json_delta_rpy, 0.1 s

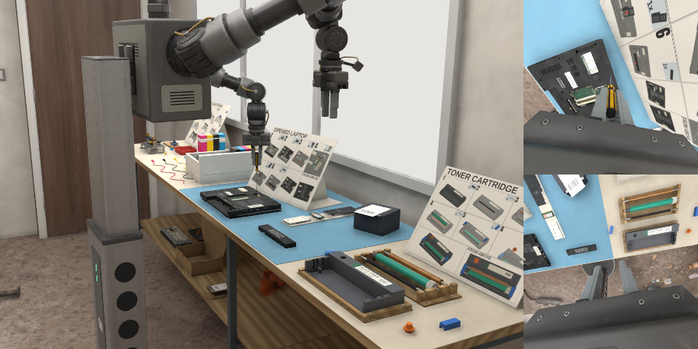R 449 -290 1242, 0 0 -100, -1 -100 0, 30. L 566 365 957, 1 0 -100, 83 -56 0, 14. Base. Camera -498 -1609 1457, 47 85 -24, 88 -48 0

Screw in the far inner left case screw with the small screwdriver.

{"left": {"position": {"x": 1.0, "y": 0.0, "z": 0.2}, "rotation": {"roll": 0.0, "pitch": 0.0, "yaw": 11.8}, "grip": 0.00}}
